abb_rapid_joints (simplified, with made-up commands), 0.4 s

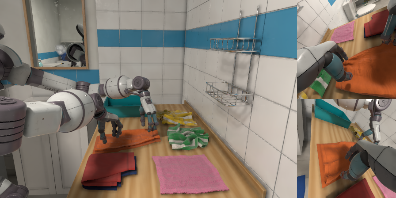R joints 113 44 -99 118 -123 44 -143, 655 12 73, 3 8 -100, 65 76 8, 55, tips 21 21 153, 30 96 155, 6 95 154. L joints 89 31 -51 77 76 -75 -30, 857 123 79, -4 5 -100, -45 89 6, 55, tips 21 -20 153, 30 -95 154, 6 -96 154. Torso joints 411. Base. Camera 732 -986 543, 11 96 -26, 99 -12 1
T_ROB_R: MoveAbsJ [113.1,43.7,-99.1,117.7,-123.0,43.6,-142.6], v10, fine, tool0;
T_ROB_R: g_MoveTo 54.6;
T_ROB_R: Set_thumb [21.4,20.6,153.2];
T_ROB_R: Set_index [30.1,95.7,154.8];
T_ROB_R: Set_middle [5.6,95.4,154.3];
T_ROB_L: MoveAbsJ [89.0,31.2,-50.6,77.5,76.4,-75.4,-29.9], v10, fine, tool0;
T_ROB_L: g_MoveTo 54.8;
T_ROB_L: Set_thumb [21.4,-20.5,153.2];
T_ROB_L: Set_index [30.0,-95.4,154.4];
T_ROB_L: Set_middle [5.8,-96.1,154.3];
Set_torso [410.9];
Set_base [0.0,0.0,0.0];

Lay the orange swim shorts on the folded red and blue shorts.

T_ROB_R: MoveAbsJ [111.7,41.2,-96.5,115.7,-127.7,51.1,-129.5], v60, fine, tool0;
T_ROB_R: g_MoveTo 54.8;
T_ROB_R: Set_thumb [21.5,20.5,153.2];
T_ROB_R: Set_index [30.1,95.2,154.8];
T_ROB_R: Set_middle [5.7,95.5,154.2];
T_ROB_L: MoveAbsJ [82.8,39.5,-47.6,91.2,70.2,-70.7,-9.5], v150, fine, tool0;
T_ROB_L: Set_thumb [21.5,-20.5,153.2];
T_ROB_L: Set_index [29.9,-95.4,154.4];
T_ROB_L: Set_middle [5.8,-95.7,154.3];
Set_base [0.0,0.1,0.0];
